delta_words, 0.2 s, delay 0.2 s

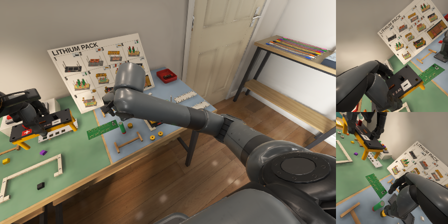R -194 391 356, -2 100 1, -79 -2 62, 18, tips 16 22 124, 26 70 125, 6 44 75, -13 40 67. L -381 323 259, -1 100 0, 52 1 -85, 54, tips 17 -10 124, 27 -81 125, 6 -81 124, -14 -43 56. Base. Camera 505, 0 73 69, 100 0 0

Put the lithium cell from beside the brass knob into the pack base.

R right 2 down 39 near 1 tipright 1 open 1t500500500i500499500m500500500r500500500 L up 1 close 15t502478497i499511499m500511497r500500500 B500500500
